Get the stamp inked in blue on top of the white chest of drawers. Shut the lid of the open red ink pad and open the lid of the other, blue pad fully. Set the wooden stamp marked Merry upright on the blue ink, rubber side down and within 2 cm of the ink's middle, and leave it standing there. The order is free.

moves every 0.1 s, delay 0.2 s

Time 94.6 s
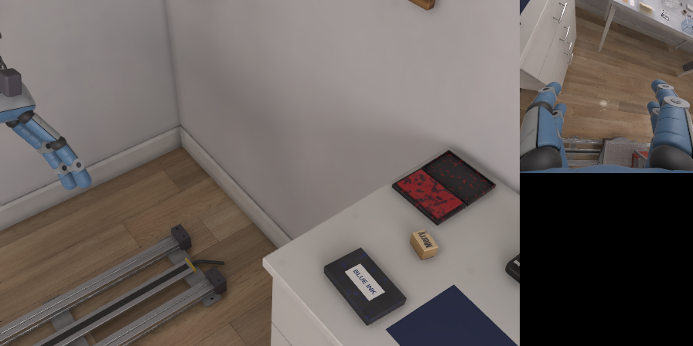C545 R429628364525577441433470432126t518426647i518574647m482574647r482426647e331548437

hold
B503500499
B510500497
B521500495
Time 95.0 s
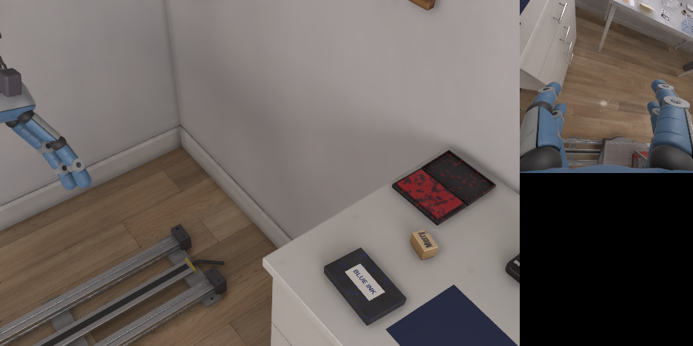C545 R429628364525577441433470432126t518426647i518574647m482574647r482426647e331548437

B532500492
B542501489
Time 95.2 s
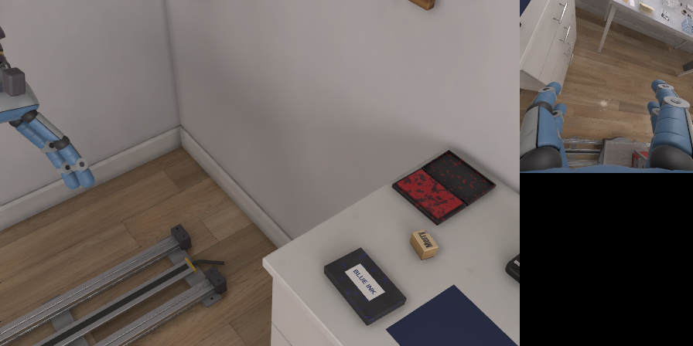C545 R432628365525577441433470432126t518426647i518574647m482574647r482426647e335548439

B551501486
B559501485
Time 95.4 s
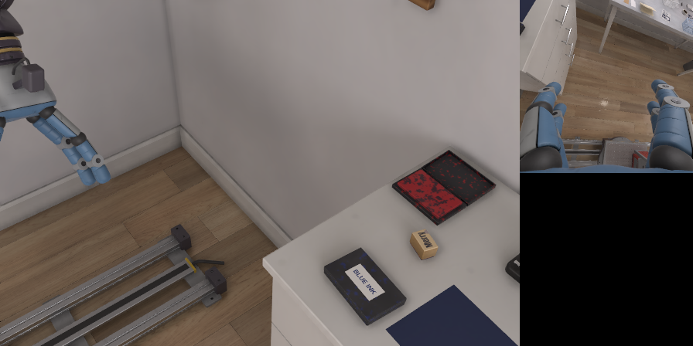C545 R438628367524577441432470433126t518426647i518574647m482574647r482426647e342548442

B564503483
B568504482
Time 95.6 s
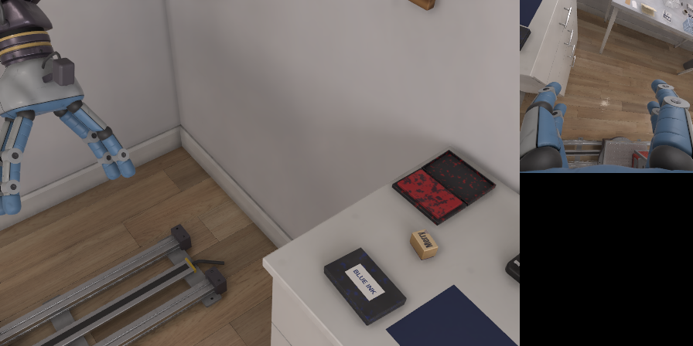C545 R447628371523577440430470435126t518426647i518574647m482574647r482426647e352548448

B571504481
B572505481
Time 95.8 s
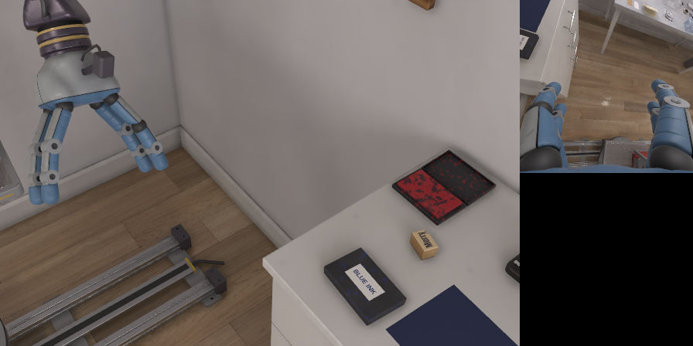C545 R457628375521577440429470437126t518426647i518574647m482574647r482426647e364548454

B571507482
B568507482
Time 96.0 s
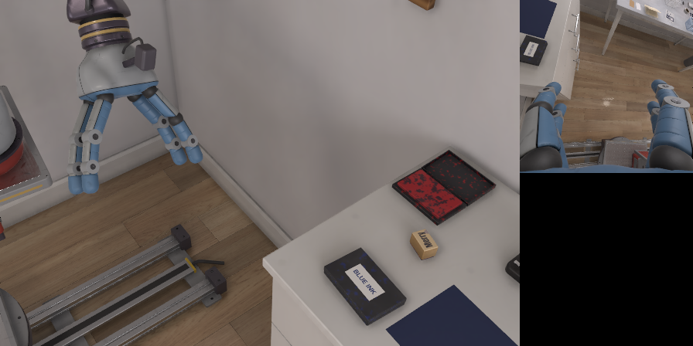C545 R468628379520577439427470439126t518426647i518574647m482574647r482426647e377548461

B564507483
B558507484
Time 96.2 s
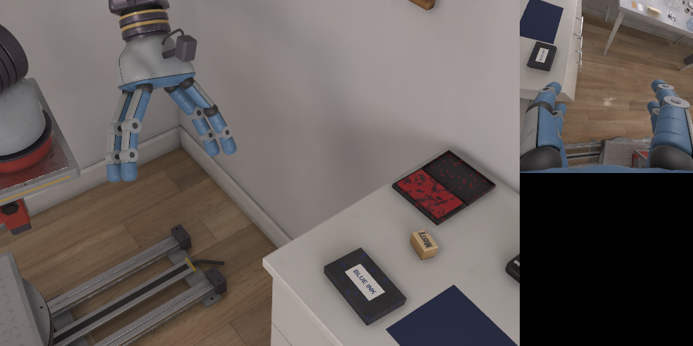C545 R478628383518577439425470441126t518426647i518574647m482574647r482426647e390548467

B551507487
B542507489
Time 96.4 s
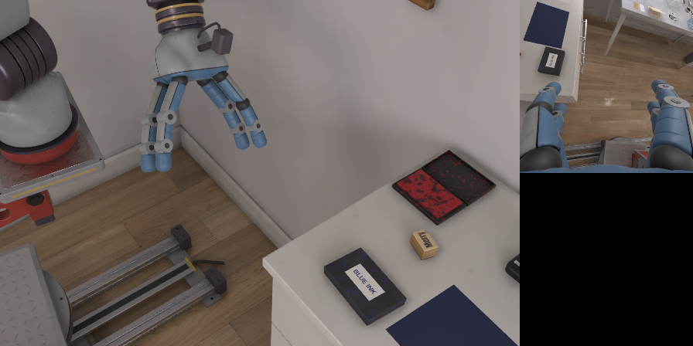C545 R487628387517577438424470442126t518426647i518574647m482574647r482426647e401548473

B532506491
B522503494
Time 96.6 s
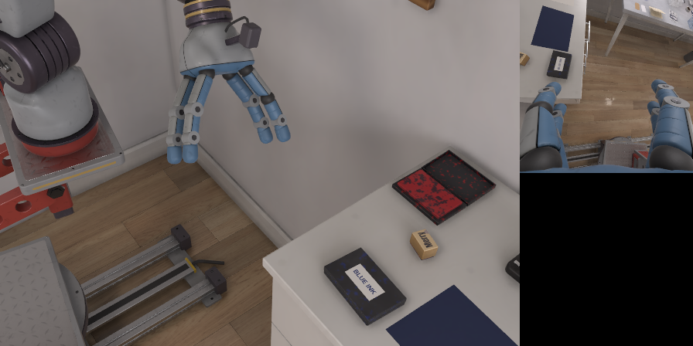C545 R493628389516577438423470444126t518426647i518574647m482574647r482426647e409549477

B512501497
hold
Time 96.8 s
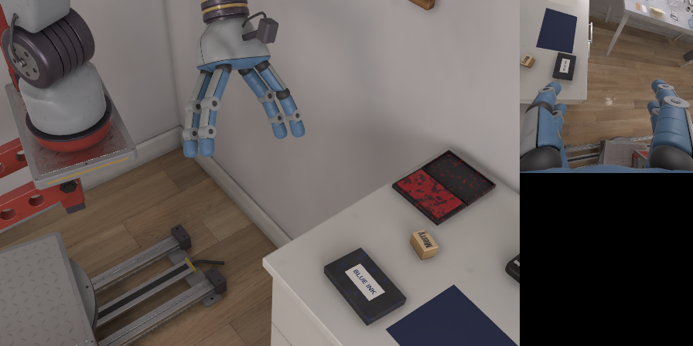C545 R497628391515577438423470444126t518426647i518574647m482574647r482426647e413548479

hold
hold
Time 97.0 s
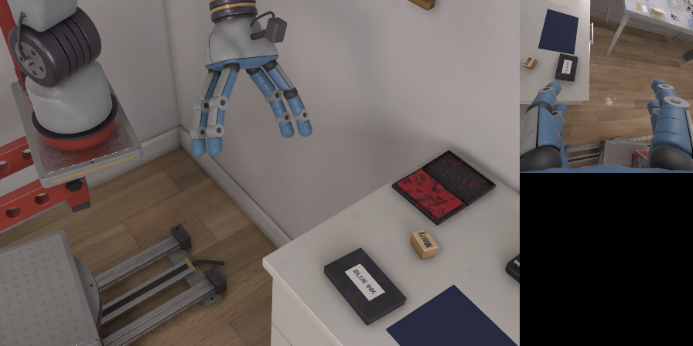C545 R498628391515577438422470445126t518426647i518574647m482574647r482426647e414548480

hold
R501500500
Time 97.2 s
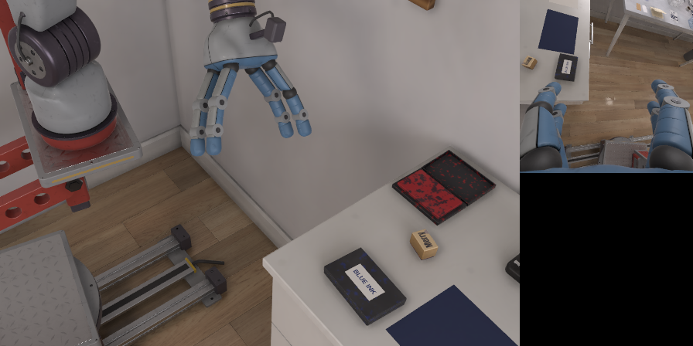C545 R497628391515577438422470444126t518426647i518574647m482574647r482426647e414548479

R505501502500498499500
R510502505501495498500
R518504510502491497500
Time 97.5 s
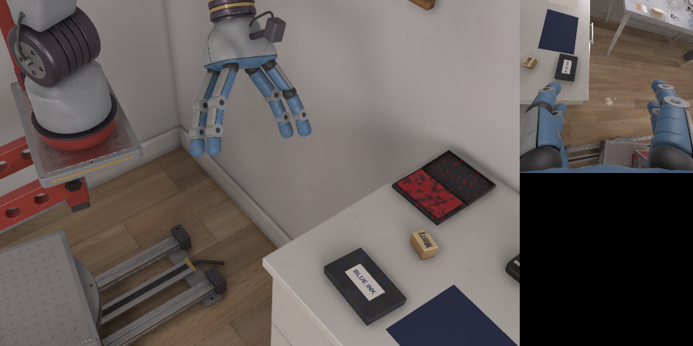C545 R498628391515577438423470444126t518426647i518574647m482574647r482426647e414549479

R526505513502487496500
R532507515502484495500
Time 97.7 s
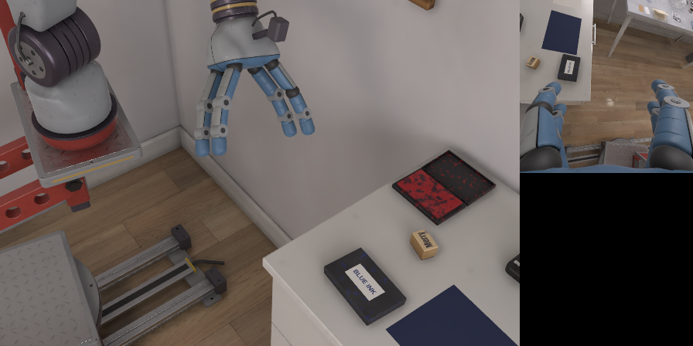C545 R500629392519577439425472441126t518426647i518574647m482574647r482426647e414549479

R535508517503483495500
R538509518503482494500
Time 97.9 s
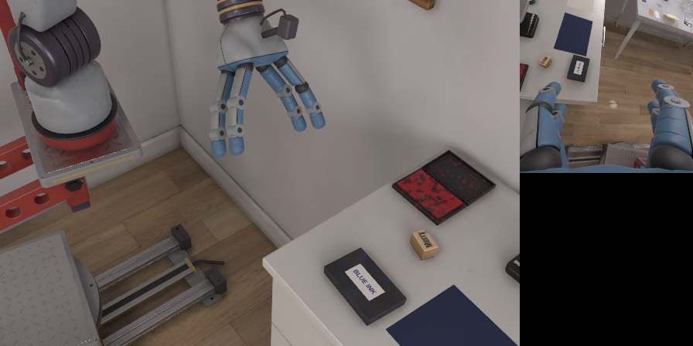C545 R507630395527577442430475433126t518426647i518574647m482574647r482426647e415549479

R539510517503481494500
R538511516503481494500
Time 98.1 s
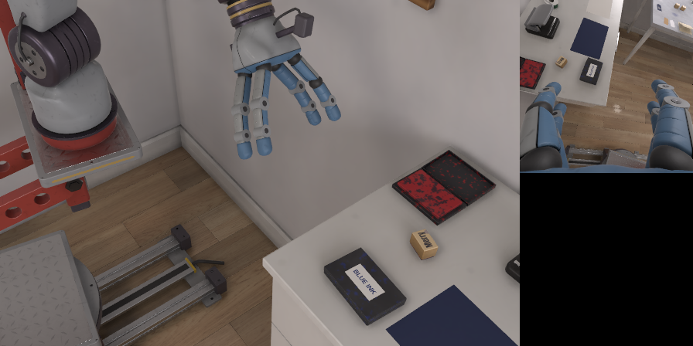C545 R514632399536577448438478425126t518426647i518574647m482574647r482426647e417549478

R537512516503482494500
R536512515503482494500
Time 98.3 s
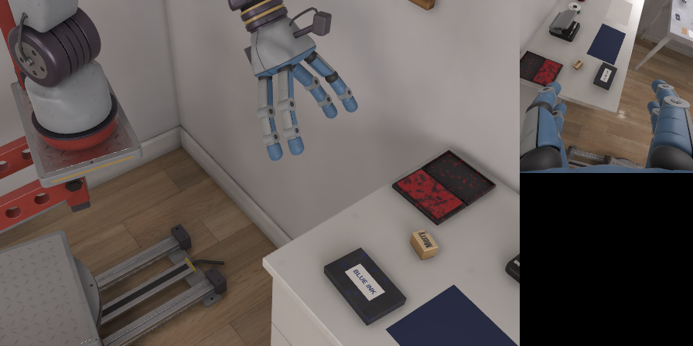C545 R523634403546577455448482417126t518426647i518574647m482574647r482426647e420550476

R535513514503483494500
R534513513503483494500
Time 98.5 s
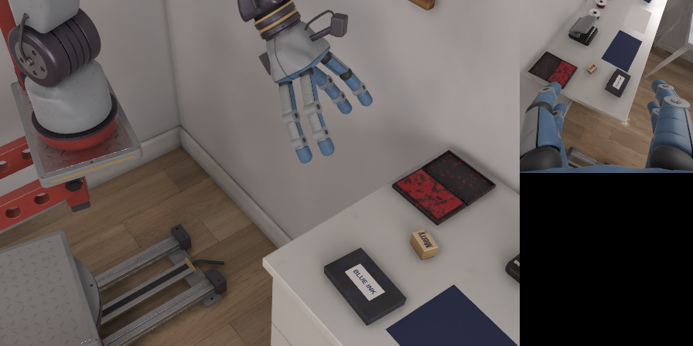C545 R531636406554576463458486410126t518426647i518574647m482574647r482426647e424550474

R533513513503483494500
R534514512503483494500
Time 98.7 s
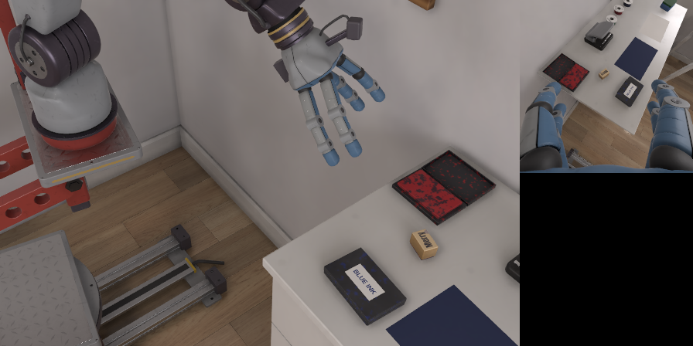C545 R538639409561574471468489406126t518426647i518574647m482574647r482426647e428552471

R536516513503483494500
R538517513503482494500
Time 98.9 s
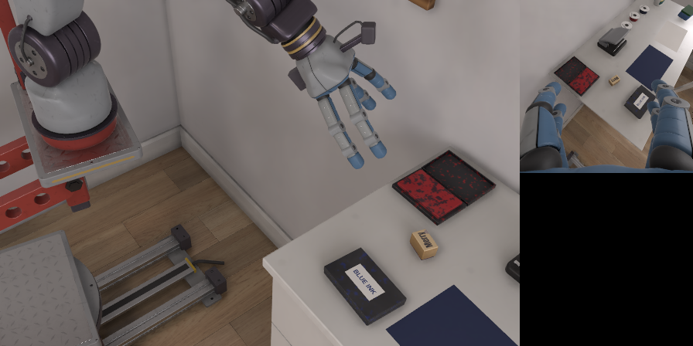C545 R545642412566572480479492402126t518426647i518574647m482574647r482426647e433553468

R538518513503481493500
R537520513504481493500
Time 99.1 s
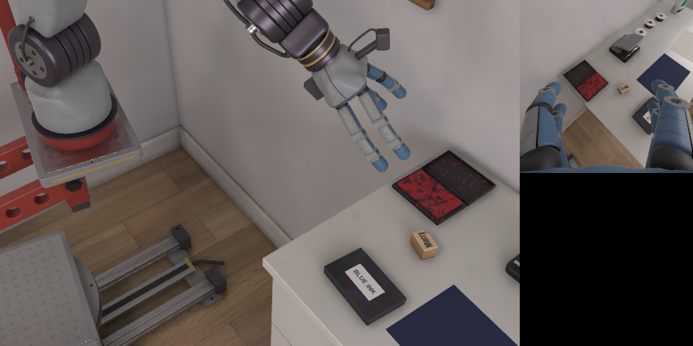C545 R552645415571570490491495401126t518426647i518574647m482574647r482426647e439556464

R537521512504481493500
R536523512503481493500
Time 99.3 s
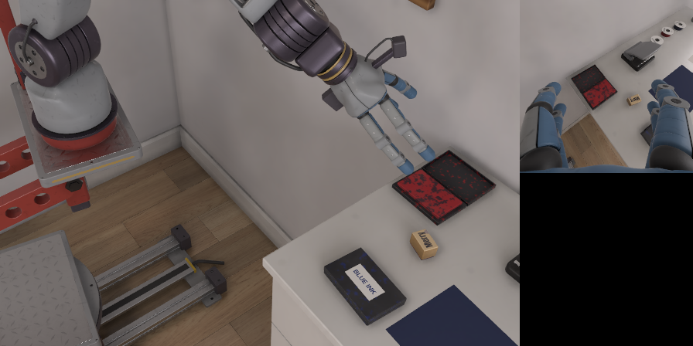C545 R560649418574567501504497400126t518426647i518574647m482574647r482426647e446560460

R535525512503481493500
R534526512503481494500
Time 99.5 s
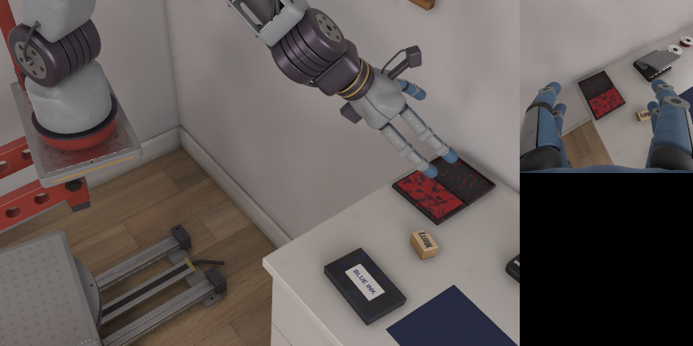C545 R568653421576563512517499401126t518426647i518574647m482574647r482426647e453565455

R533527511504481494500
R531528511503482494500
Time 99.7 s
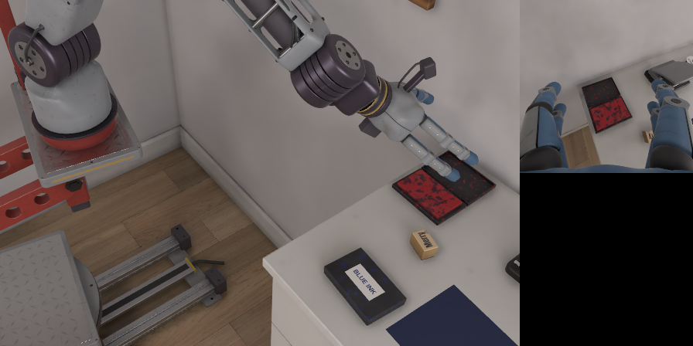C545 R575658423577560524530500404126t518426647i518574647m482574647r482426647e461572450

R527527509503484494500
R520522508502487495500
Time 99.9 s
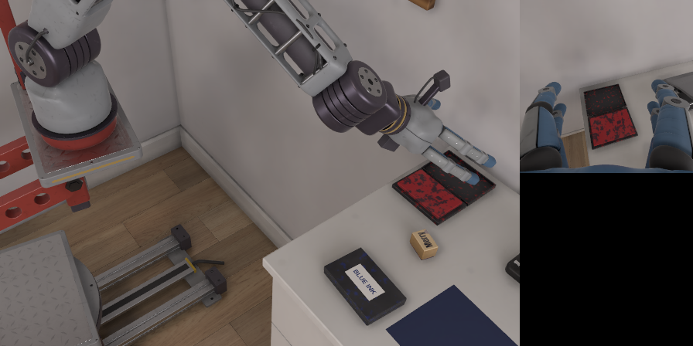C545 R581664426575556535542501409126t518426647i518574647m482574647r482426647e469580446

R513516505502491497500
R507509504501495498500
